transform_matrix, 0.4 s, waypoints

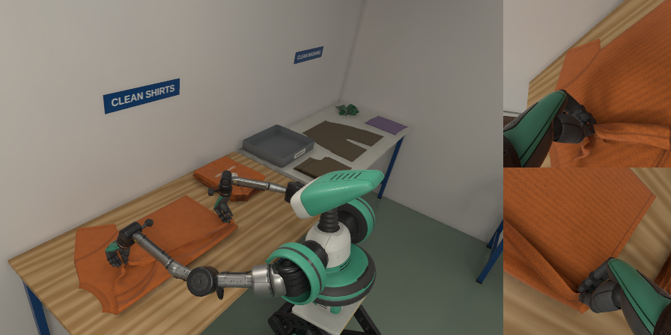R 589 -71 841, -64 1 -77, 77 1 -64, 0, tips 15 39 125, 23 51 126, 5 52 126, -13 47 121, -28 49 109. L 701 421 842, -15 -1 -99, -98 -9 15, 0, tips 14 -40 125, 23 -51 126, 4 -51 126, -12 -47 122, -28 -48 109. Base. Camera -260 989 1964, 49 -70 -51, -77 -63 11
right matrix: -0.001 0.768 -0.640 0.589 1.000 0.009 0.009 -0.071 0.012 -0.640 -0.768 0.841; gripper: 0.000; thumb: 0.015 0.039 0.125; index: 0.023 0.051 0.126; middle: 0.005 0.052 0.126; ring: -0.013 0.047 0.121; little: -0.028 0.049 0.109
left matrix: 0.094 -0.984 -0.154 0.701 -0.996 -0.094 -0.007 0.421 -0.007 0.154 -0.988 0.842; gripper: 0.000; thumb: 0.014 -0.040 0.125; index: 0.023 -0.051 0.126; middle: 0.004 -0.051 0.126; ring: -0.012 -0.047 0.122; little: -0.028 -0.048 0.109
base: 0.000 0.000 0.000

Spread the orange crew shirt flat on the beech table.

right matrix: -0.001 0.763 -0.646 0.588 1.000 0.011 0.013 -0.071 0.017 -0.646 -0.763 0.840; thumb: 0.019 0.072 0.109; index: 0.019 0.033 0.118; middle: 0.005 0.042 0.121; ring: -0.013 0.046 0.121
left matrix: 0.096 -0.986 -0.135 0.705 -0.995 -0.095 -0.007 0.421 -0.006 0.135 -0.991 0.836; thumb: 0.020 -0.075 0.108; index: 0.018 -0.031 0.117; middle: 0.005 -0.042 0.120; ring: -0.012 -0.048 0.122; little: -0.028 -0.049 0.109
